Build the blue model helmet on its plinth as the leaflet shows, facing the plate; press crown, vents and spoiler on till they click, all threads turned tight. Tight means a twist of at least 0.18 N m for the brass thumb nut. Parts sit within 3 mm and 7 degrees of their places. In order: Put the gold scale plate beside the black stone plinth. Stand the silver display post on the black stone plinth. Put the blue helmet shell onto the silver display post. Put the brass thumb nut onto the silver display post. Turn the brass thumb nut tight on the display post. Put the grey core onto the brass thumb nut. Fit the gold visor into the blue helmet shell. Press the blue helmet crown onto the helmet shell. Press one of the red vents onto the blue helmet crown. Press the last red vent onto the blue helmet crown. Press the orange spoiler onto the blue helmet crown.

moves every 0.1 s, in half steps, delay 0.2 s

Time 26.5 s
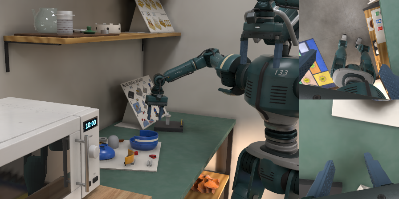C512 R506629708492600500411493455052e579543713 L586531525499600500440500580110e654493498

R471504426503422490500e448516491
R473504431501426494500e457516491
R475502439500434496500e460516490
R485500456500452496500
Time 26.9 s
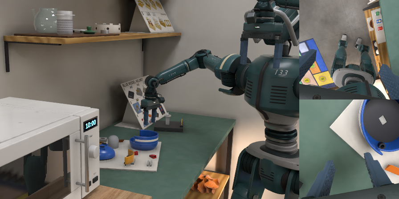C512 R500630692497600500451498413052e568546711 L586531525499600500440500580110e654493498

R490500472499470497500
R494502486501484498500
hold
R500500500
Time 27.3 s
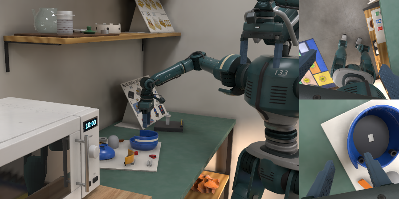C512 R498630685500600500476500403052e563547709 L586531525499600500440500580110e654493498

hold
hold
hold
R503516499500500500474
R504532500
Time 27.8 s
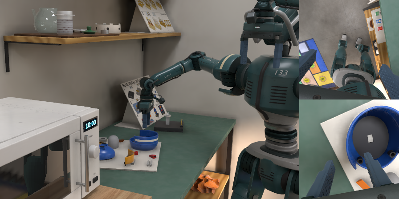C512 R498630685500600500476500403052e563547709 L586531525499600500440500580110e654493498

R502538501
R500536500
R500530500
R500522500
